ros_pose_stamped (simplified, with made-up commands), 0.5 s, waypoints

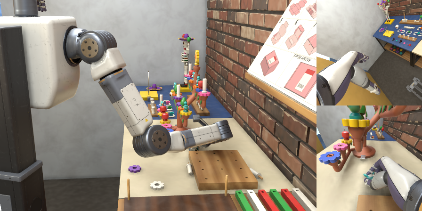R 447 -462 17, 12 59 -80, 99 3 17, 2, tips 15 34 124, 16 59 125, 6 44 72, -10 40 64, -22 39 58. L 549 299 587, 0 0 -100, -100 0 0, 96, tips 15 12 123, 21 -106 124, 4 -106 125, -13 -107 122, -28 -104 102. Base. Camera -920 -696 601, 93 26 -28, 27 -96 -1
right_pose: {position: {x: 0.4470, y: -0.4617, z: 0.0171}, orientation: {x: -0.642, y: -0.699, z: -0.270, w: 0.165}}
right_gripper: {position: 0.0024}
right_thumb: {thumb_x: 0.0151, thumb_y: 0.0339, thumb_z: 0.1238}
right_index: {index_x: 0.0159, index_y: 0.0588, index_z: 0.1251}
right_middle: {middle_x: 0.0065, middle_y: 0.0438, middle_z: 0.0723}
right_ring: {ring_x: -0.0102, ring_y: 0.0404, ring_z: 0.0642}
right_little: {little_x: -0.0215, little_y: 0.0392, little_z: 0.0581}
left_pose: {position: {x: 0.5488, y: 0.2993, z: 0.5874}, orientation: {x: 0.708, y: -0.707, z: 0.001, w: 0.000}}
left_gripper: {position: 0.0960}
left_thumb: {thumb_x: 0.0151, thumb_y: 0.0120, thumb_z: 0.1231}
left_index: {index_x: 0.0211, index_y: -0.1057, index_z: 0.1242}
left_middle: {middle_x: 0.0040, middle_y: -0.1062, middle_z: 0.1253}
left_ring: {ring_x: -0.0125, ring_y: -0.1069, ring_z: 0.1215}
left_little: {little_x: -0.0281, little_y: -0.1044, little_z: 0.1022}
base: {forward: 0.0000, left: 0.0000, turn_left: 0.000}

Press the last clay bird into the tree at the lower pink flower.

right_pose: {position: {x: 0.4625, y: -0.4680, z: 0.0171}, orientation: {x: -0.794, y: -0.518, z: -0.306, w: 0.093}}
right_gripper: {position: 0.0000}
right_thumb: {thumb_x: 0.0161, thumb_y: 0.0402, thumb_z: 0.1226}
right_index: {index_x: 0.0169, index_y: 0.0537, index_z: 0.1240}
right_middle: {middle_x: 0.0065, middle_y: 0.0439, middle_z: 0.0668}
right_ring: {ring_x: -0.0101, ring_y: 0.0414, ring_z: 0.0587}
right_little: {little_x: -0.0210, little_y: 0.0399, little_z: 0.0536}
left_pose: {position: {x: 0.5484, y: 0.2995, z: 0.5874}, orientation: {x: 0.708, y: -0.707, z: 0.001, w: 0.000}}
base: {forward: 0.0000, left: -0.0001, turn_left: 0.000}
